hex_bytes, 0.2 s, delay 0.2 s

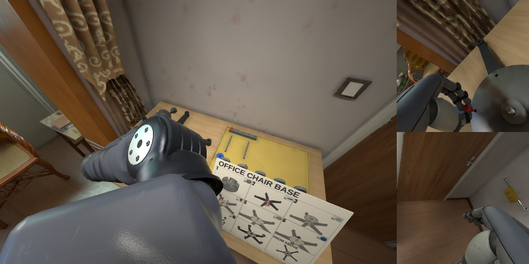R 490 238 -245, 0 100 0, 95 0 32, 96, tips 15 -12 123, 21 106 124, 4 106 125, -13 107 122, -28 104 102. L -258 647 553, -9 99 -7, 85 4 -53, 7, tips 15 -34 124, 24 -57 125, 6 -54 125, -10 -43 56, -22 -42 51. Base. Head 72 48. Camera 736, 0 74 67, 100 0 0

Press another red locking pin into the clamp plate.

8008008008008008000008008008008008008008008008008008008008008008007F8806818800800800FFF800800800800800800800800800800800800800800800800800800800800
